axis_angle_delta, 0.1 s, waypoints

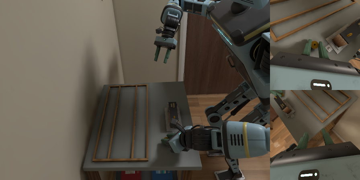R 460 -96 128, 37 54 -75, 82 -58 -2, 46. L 503 352 19, 47 -60 -65, -78 -62 0, 24. Base. Camera 607 932 754, 1 -78 -62, -99 6 -9

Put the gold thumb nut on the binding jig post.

right position: -0.1 0.0 0.0; rotation: -0.22 -0.61 0.76 0.7
left position: 0.0 0.0 0.2; rotation: 0.48 -0.01 -0.88 0.4; gripper: 0.0
base: 0.0 0.0 0.0
